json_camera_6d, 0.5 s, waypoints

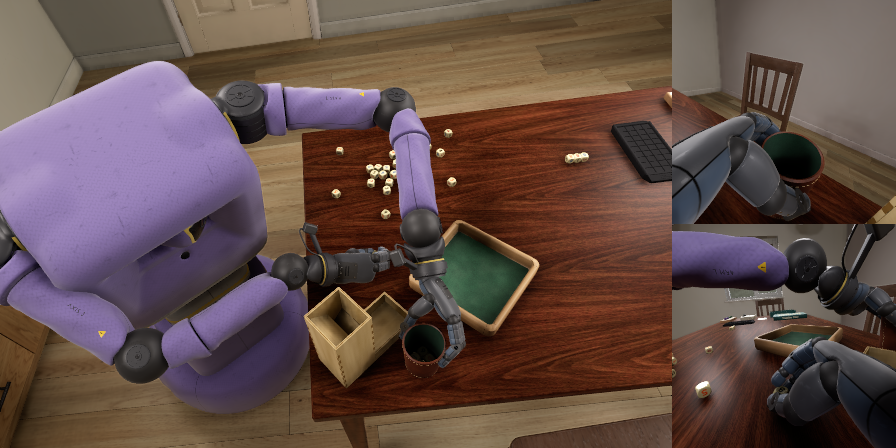R 84 65 957, 47 -13 87, 88 14 -46, 9, tips 19 27 105, 26 51 106, 7 51 106. L 152 209 777, -39 90 18, -79 -43 44, 63, tips 17 -3 105, 26 -82 106, 7 -82 106. Camera 1574, -10 -60 -79
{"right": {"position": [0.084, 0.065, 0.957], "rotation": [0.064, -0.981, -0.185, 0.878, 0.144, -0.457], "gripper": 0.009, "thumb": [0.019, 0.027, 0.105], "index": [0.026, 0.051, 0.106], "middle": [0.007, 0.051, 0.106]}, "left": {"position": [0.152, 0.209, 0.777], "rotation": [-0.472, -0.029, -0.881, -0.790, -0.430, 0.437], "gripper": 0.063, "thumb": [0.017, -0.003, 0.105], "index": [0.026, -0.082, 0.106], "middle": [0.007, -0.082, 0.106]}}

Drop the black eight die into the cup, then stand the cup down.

{"right": {"position": [0.059, 0.038, 0.896], "rotation": [0.108, -0.976, -0.192, 0.867, 0.186, -0.462], "gripper": 0.000, "thumb": [0.016, 0.029, 0.104], "index": [0.026, 0.047, 0.105], "middle": [0.007, 0.049, 0.106]}, "left": {"position": [0.143, 0.166, 0.739], "rotation": [-0.475, -0.031, -0.879, -0.785, -0.437, 0.440], "gripper": 0.048, "thumb": [0.017, -0.013, 0.105], "index": [0.026, -0.075, 0.106], "middle": [0.007, -0.078, 0.106]}}
